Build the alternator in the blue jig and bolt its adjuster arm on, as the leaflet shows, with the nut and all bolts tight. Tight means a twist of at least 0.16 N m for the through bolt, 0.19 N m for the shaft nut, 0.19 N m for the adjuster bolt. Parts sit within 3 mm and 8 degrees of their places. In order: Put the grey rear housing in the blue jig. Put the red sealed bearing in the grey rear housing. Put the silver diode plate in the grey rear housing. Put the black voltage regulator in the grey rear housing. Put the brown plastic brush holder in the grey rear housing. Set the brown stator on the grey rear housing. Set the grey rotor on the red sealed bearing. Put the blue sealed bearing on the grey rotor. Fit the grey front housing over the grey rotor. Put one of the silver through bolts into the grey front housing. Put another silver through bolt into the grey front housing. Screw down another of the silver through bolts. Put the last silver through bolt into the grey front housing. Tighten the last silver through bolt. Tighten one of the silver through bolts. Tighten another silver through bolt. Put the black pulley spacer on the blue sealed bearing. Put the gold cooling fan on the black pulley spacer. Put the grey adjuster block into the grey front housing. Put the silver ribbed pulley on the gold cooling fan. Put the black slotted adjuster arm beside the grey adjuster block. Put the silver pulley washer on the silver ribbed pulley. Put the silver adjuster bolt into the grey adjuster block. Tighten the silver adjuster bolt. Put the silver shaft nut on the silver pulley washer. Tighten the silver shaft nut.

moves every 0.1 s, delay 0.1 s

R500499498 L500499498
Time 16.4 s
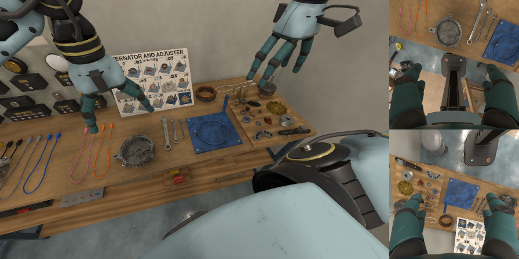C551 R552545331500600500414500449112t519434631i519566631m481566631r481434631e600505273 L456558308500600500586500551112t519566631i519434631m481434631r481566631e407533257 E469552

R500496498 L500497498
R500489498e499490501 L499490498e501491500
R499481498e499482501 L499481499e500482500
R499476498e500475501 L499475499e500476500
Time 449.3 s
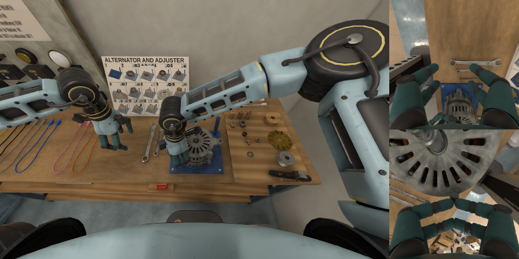C553 R484616303492600496547500412001t519492608i519509609m481504607r481495607e557529300 L437602313500600501501499600055t519535632i519464631m481465631r481535631e379543262 E500554

hold
hold
R500501499500502500500
R500501500500505500500
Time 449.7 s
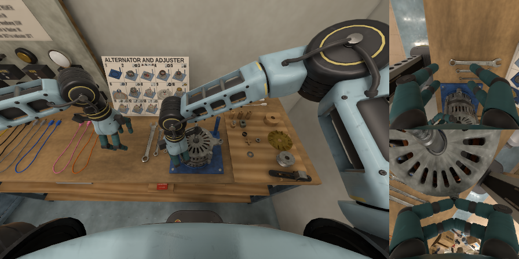C553 R484616303493600496547500412001t519492608i519509609m481504607r481495607e557528300 L437602313500600501501499600055t519535632i519464631m481465631r481535631e379543262 E500554

R500501500500509500500
R500501501500512501500
R500501501500511501500
R500501500500509501500
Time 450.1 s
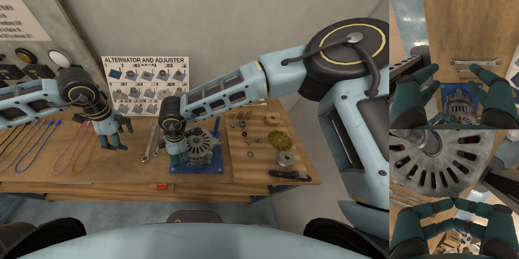C553 R484616303492600497538500408001t519492608i519509609m481504607r481495607e557528300 L437602313500600501501499600055t519535632i519464631m481465631r481535631e379543262 E500554

R500501500500506500500
hold
hold
hold
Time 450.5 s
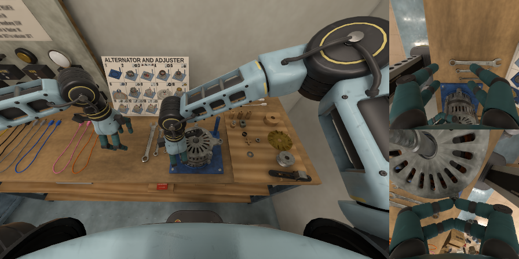C553 R484616303492600497533500406001t519492608i519509609m481504607r481495607e557528300 L437602313500600501501499600055t519535632i519464631m481465631r481535631e379543262 E500554

R501501499500503500500
R500501500500505500500
R500501500500509501500
R500501501500511501500
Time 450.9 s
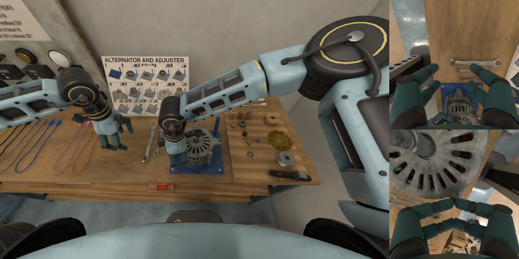C553 R484616303492600498530500404001t519492608i519509609m481504607r481495607e557528300 L437602313500600501501499600055t519535632i519464631m481465631r481535631e379543262 E500554

R500501501500511501500
R500501500500509500500
R500501500500506500500
hold
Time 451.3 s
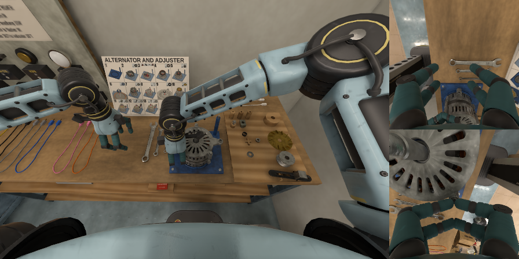C553 R484616304492600499519500402001t519492608i519509609m481504607r481495607e556527300 L437602313500600501501499600055t519535632i519464631m481465631r481535631e379543262 E500554

hold
hold
R500501499500503500500
R500501500500507500500
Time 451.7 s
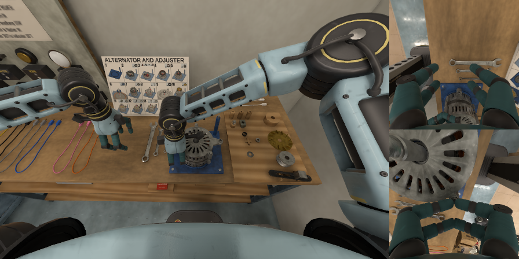C553 R484616304492600499517500401000t519492608i519509609m481504607r481495607e556527300 L437602313500600501501499600055t519535632i519464631m481465631r481535631e379543262 E500554

R500501501500512500500
R500501502500517501500
R501501502501520501500
R501501502501520501500
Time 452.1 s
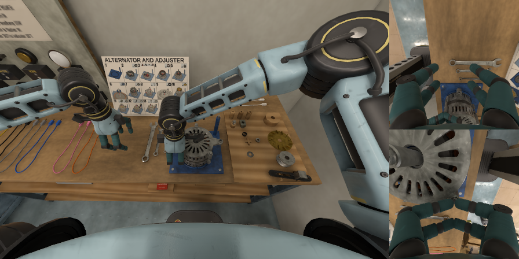C553 R483616305492600500503500400001t519492608i519509609m481504607r481495607e556526299 L437602313500600501501499600055t519535632i519464631m481465631r481535631e379543262 E500554

R501501502500518500500
R501501501500514500500
hold
hold
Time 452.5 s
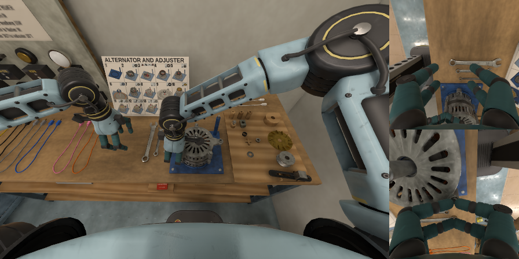C553 R484616306492600501485500401001t519492608i519509609m481504607r481495607e555524299 L437602313500600501501499600055t519535632i519464631m481465631r481535631e379543262 E500554

hold
hold
R501501499500503500500
R501501500500505500500
R501501500500509500500
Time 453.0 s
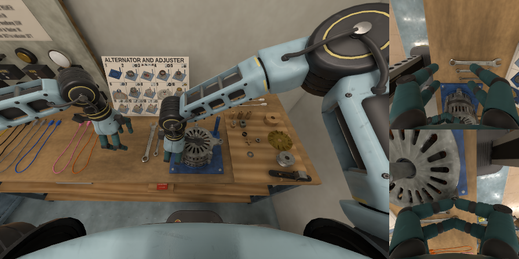C553 R484616306492600502483500402001t519492608i519509609m481504607r481495607e555524298 L437602313500600501501499600055t519535632i519464631m481465631r481535631e379543262 E500554

R501501501500512501500
R501501501500512501500
R501501501500510501500
hold
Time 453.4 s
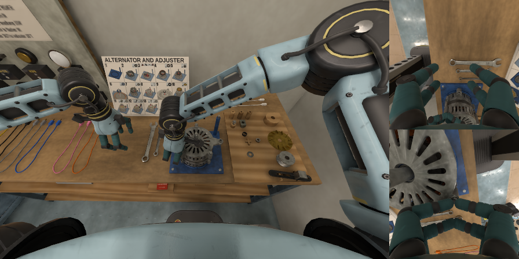C553 R484616306492600502472500404001t519492608i519509609m481504607r481495607e555524298 L437602313500600501501499600055t519535632i519464631m481465631r481535631e379543262 E500554

hold
hold
hold
R501501499500503500500
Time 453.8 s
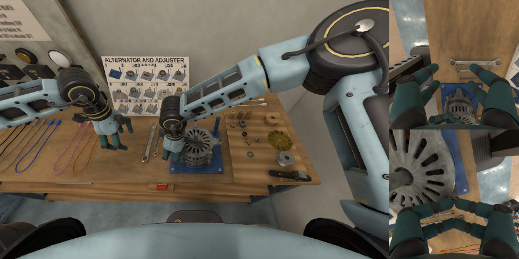C553 R484616307492600503468500405001t519492608i519509609m481504607r481495607e555523298 L437602313500600501501499600055t519535632i519464631m481465631r481535631e379543263 E500554

R501501500500505500500
R501501500500509500500
R501501501500512500500
R501501501501512500500
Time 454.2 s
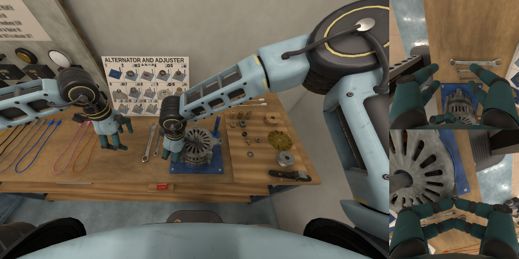C553 R484616307492600503462500407001t519492608i519509609m481504607r481495607e554523298 L437602313500600501501499600055t519535632i519464631m481465631r481535631e379543262 E500554

R501501500501510500500
R501501500
hold
hold
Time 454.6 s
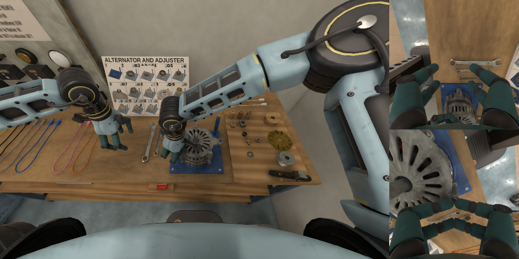C553 R484616307493600504454501411001t519492608i519509609m481504607r481495607e553522297 L437602313500600501501499600055t519535632i519464631m481465631r481535631e379543262 E500554

hold
R501501500500503500500
R501501500500505500500
R501501500500509500500
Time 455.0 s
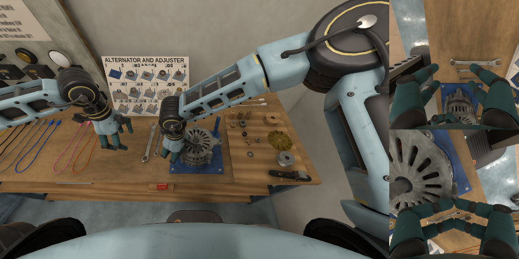C553 R484616307493600504453501412001t519492608i519509609m481504607r481495607e553522297 L437602313500600501501499600055t519535632i519464631m481465631r481535631e379543263 E500554

R502501501500512501500
R502501501500512501500
R501501500500510501500
R501501500
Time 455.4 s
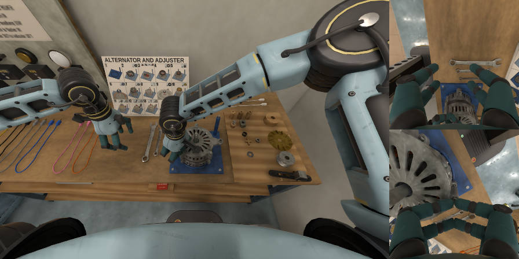C553 R484616308493600505443500418001t519492608i519509609m481504607r481495607e553521297 L437602313500600501501499600055t519535632i519464631m481465631r481535631e379543263 E500554

hold
hold
hold
R501501500500503500500
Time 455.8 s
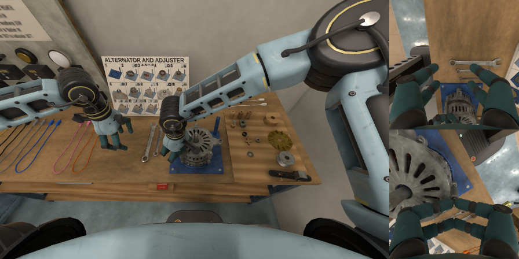C553 R484616308493600505440500420001t519492608i519509609m481504607r481495607e553521297 L437602313500600501501499600055t519535632i519464631m481465631r481535631e379543262 E500554

R501501500500506500500
R502501500501510500500
R502501501501512500500
R502501501501512500500
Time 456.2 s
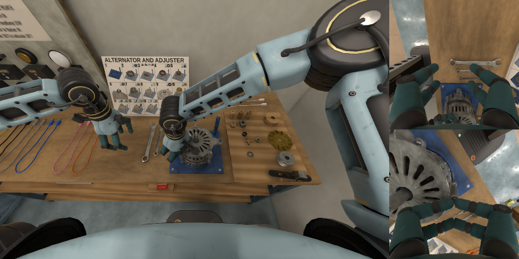C553 R485616308493600506436500424001t519492608i519509609m481504607r481495607e553521297 L437602313500600501501499600055t519535632i519464631m481465631r481535631e379543262 E500554

R502501500500510500500
Re496497498
hold
hold
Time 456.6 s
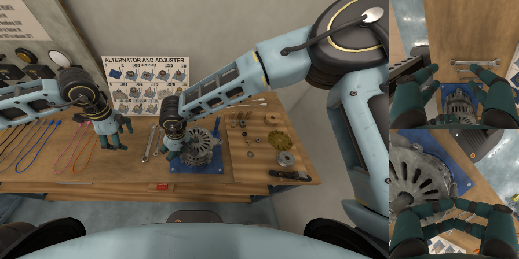C553 R485616308494600506429500430001t519492608i519509609m481504607r481495607e552519296 L437602313500600501501499600055t519535632i519464631m481465631r481535631e379543263 E500554

hold
hold
R502501500500508500500
R502501501500514500500
R502501501501513500500
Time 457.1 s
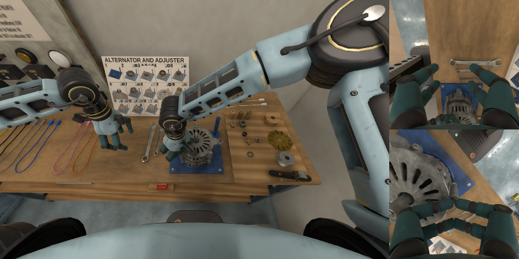C553 R485616308494600506427500431001t519492608i519509609m481504607r481495607e551519296 L437602313500600501501499600055t519535632i519464631m481465631r481535631e379543262 E500554

hold
hold
R501502499
hold
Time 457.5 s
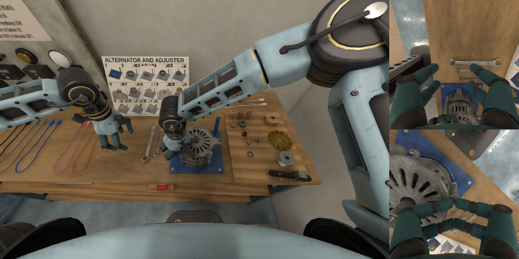C553 R485616309495600507421501439001t519492609i519509609m481504607r481495607e551518295 L437602313500600501501499600055t519535632i519464631m481465631r481535631e379543263 E500554

hold
R502502500500508500500
R503502500500514500500
R503502500500513500500
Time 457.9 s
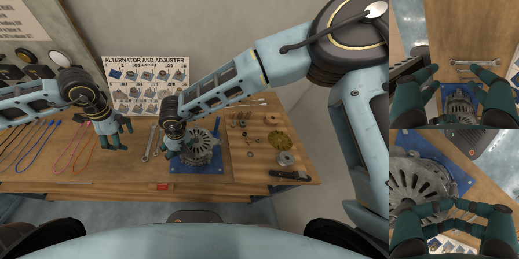C553 R486616309496600507417500444001t519491609i519509609m481504607r481495607e550518295 L437602313500600501501499600055t519535632i519464631m481465631r481535631e379543263 E500554

hold
hold
hold
hold
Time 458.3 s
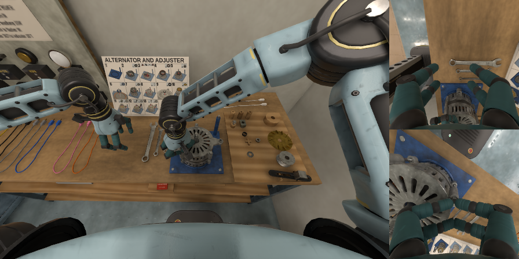C553 R486616309496600507414500449001t519491609i519509609m481504607r481495607e550517295 L437602313500600501501499600055t519535632i519464631m481465631r481535631e379543263 E500554

Rt500508494i500488491m500491492r500510492
Rt500499500i500500499m500501500r500500499
Rt500498500i500502500m500502500r500498500
Rt500495500i500505500m500504500r500496500
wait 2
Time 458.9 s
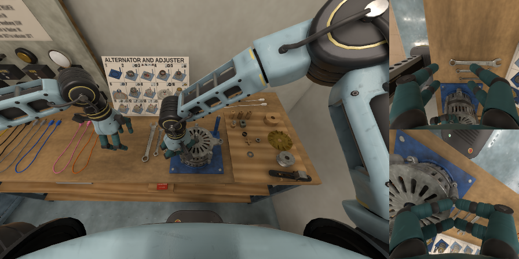C553 R486616309496600507413500450004t519490608i519510608m481507607r481493607e550517295 L437602313500600501501499600055t519535632i519464631m481465631r481535631e379543263 E500554

Rt500499500
R501499499m500503501r500497501
R500499499500494501500m500504501r500496501
R498498498500482501500m500504501
R496498496500465500500m500503501r500498501
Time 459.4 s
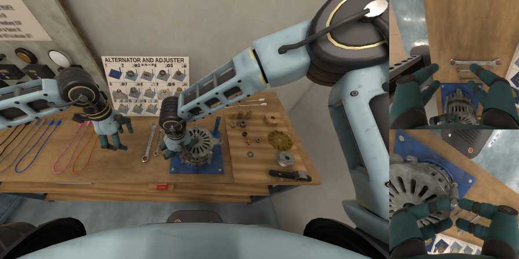C553 R486617309496600508414500449011t519486609i519514609m481511607r481489608e550517295 L437602313500600501501499600055t519535632i519464631m481465631r481535631e379543262 E500554

R494498493500448500500r500499501
R494499490500435500500m500501501r500499501
R496500488500429500500
R499501488500432500500
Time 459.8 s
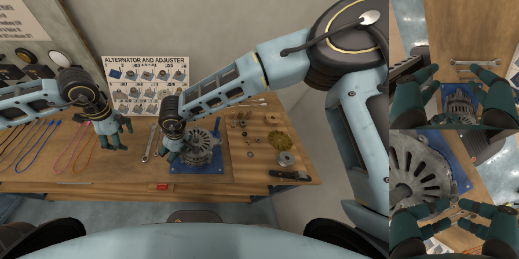C553 R484616307493600504450500414011t519486609i519514609m481513608r481487609e553521297 L437602313500600501501499600055t519535632i519464631m481465631r481535631e379543262 E500554

R501501490500443500500
R502500492500459501500
R502500495500477501500
hold
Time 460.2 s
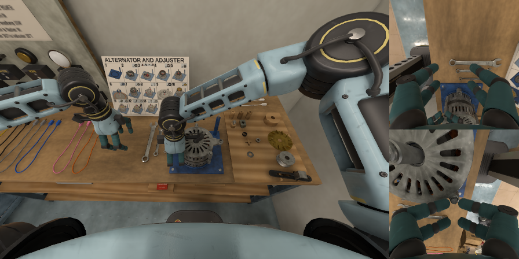C553 R484616304492600499515500401011t519486609i519514609m481514609r481487609e556527299 L437602313500600501501499600055t519535632i519464631m481465631r481535631e379543262 E500554

hold
R501500499500499500500
hold
hold
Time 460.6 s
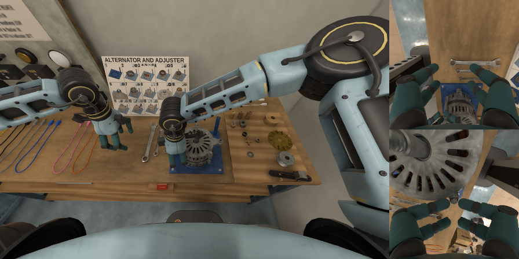C553 R484616304492600498524500403011t519486609i519514609m481514609r481487609e557528300 L437602313500600501501499600055t519535632i519464631m481465631r481535631e379543262 E500554

R502499498500493500500t500504500i500495500m500495500r500505500
R502499497500488500500
R502499497500488500500t500504500r500505500
Rt500505500i500495500m500495500r500505500
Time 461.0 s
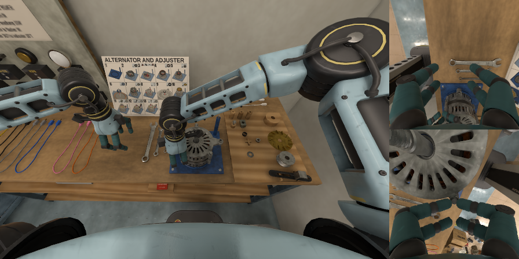C553 R484616303492600497532500405005t519490609i519510609m481510609r481490609e557528300 L437602313500600501501499600055t519535632i519464631m481465631r481535631e379543262 E500554

Rt500500501i500501500m500495500r500505500
Ri500499500m500497500r500502500
Rt500502498i500496497m500497497r500503497
Rt500503498i500495497m500497497r500504497
hold
Ri500495498
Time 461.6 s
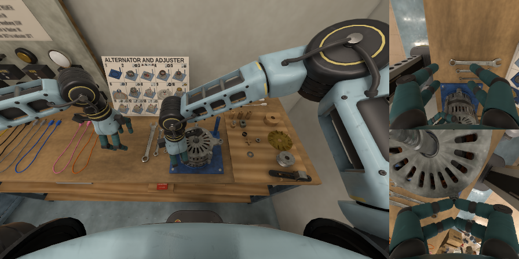C553 R484616303492600497536500407001t519492608i519509608m481506608r481494609e557528300 L437602313500600501501499600055t519535632i519464631m481465631r481535631e379543262 E500554

R501500499500502500500i500495497m500496497r500504497
R501500500500505500500t500504499i500494497
R501500501500511500500t500504498i500494496m500495496r500505496
R500501501500516500500
R500501502500519501500t500505497i500492495m500494496r500506496
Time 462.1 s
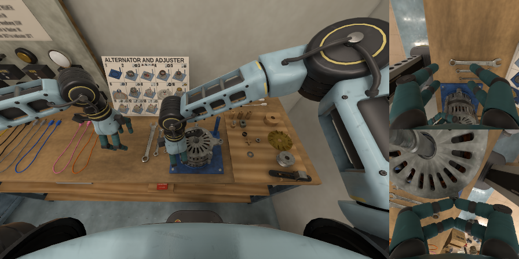C553 R484616303492600497529500404001t519492609i519509609m481506608r481494608e557528300 L437602313500600501501499600055t519535632i519464631m481465631r481535631e379543262 E500554

R501501502500521501500t500505496i500491494m500493495r500507495
R501501502501521500500
R501501502500520500500t500506495i500490492r500507494
R501501502500516500500t500507495i500489492m500492494r500508494
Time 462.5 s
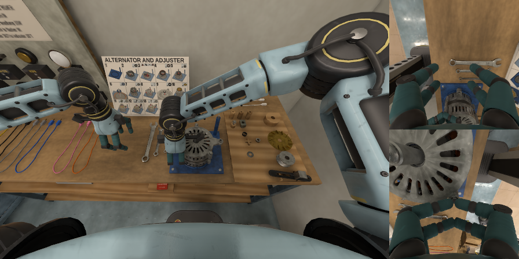C553 R484616305492600500507500400001t519491609i519509609m481506608r481495608e557527299 L437602313500600501501499600055t519535632i519464631m481465631r481535631e379543262 E500554

R501501501500512501500
R501501500500508500500t500508494i500488491m500491493r500509493
hold
R501501499500502500500t500509494i500487490m500490492r500510492
